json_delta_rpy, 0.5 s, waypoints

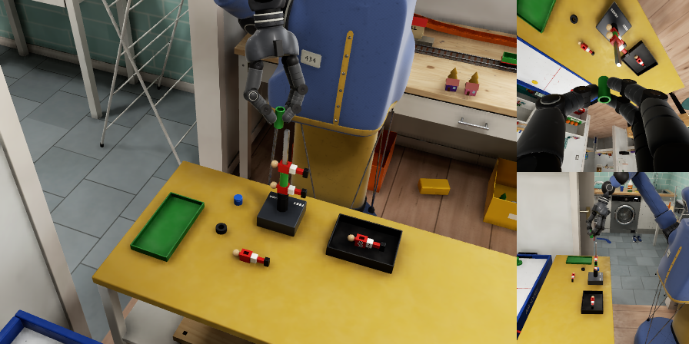R 677 20 349, 34 27 -90, -63 77 -1, 9, tips 0 -17 176, 15 16 178, -15 12 178. Camera 1595 313 1042, -70 -26 -67, -36 93 2

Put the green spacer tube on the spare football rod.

{"arm": {"position": {"x": -24.9, "y": 13.3, "z": -13.5}, "rotation": {"roll": -0.2, "pitch": 0.6, "yaw": 0.1}, "grip": 0.00, "thumb": {"thumb_x": 0.0, "thumb_y": 5.0, "thumb_z": -1.0}, "index": {"index_x": 0.0, "index_y": -6.0, "index_z": -2.0}, "middle": {"middle_x": 0.0, "middle_y": -3.0, "middle_z": -1.0}}}
